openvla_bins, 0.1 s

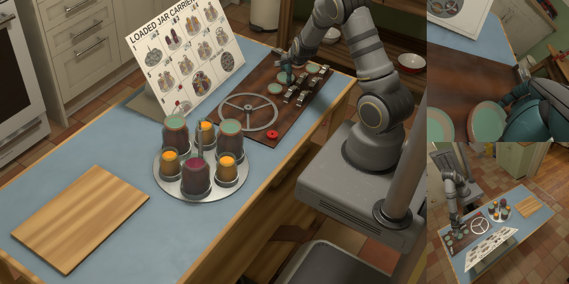R 240 -217 1673, -1 72 69, -15 -68 71, 40, tips 12 3 105, 13 74 105, 5 37 62. Base. Camera 1816, 0 -73 -69

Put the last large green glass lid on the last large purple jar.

128 128 128 128 128 128 72 128 131 128 128 125 128 128 128 126 128 128 128
